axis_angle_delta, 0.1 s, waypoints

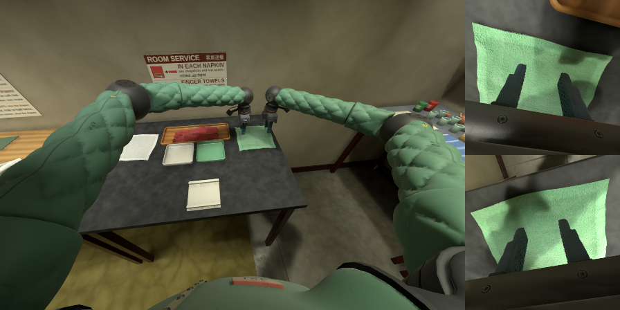R 877 -316 871, 0 0 -100, -100 1 0, 43. L 881 -165 871, 0 0 -100, 100 -1 0, 43. Base. Head -7 46. Camera 147 -15 1440, 68 -8 -73, -12 -99 0

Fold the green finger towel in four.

right position: 0.1 0.2 0.0; rotation: 0.14 0.99 -0.07 0.9
left position: 0.0 0.1 -0.1; rotation: -0.36 0.92 -0.15 0.5
base: 0.0 -0.1 0.0
head: -0.1 0.0
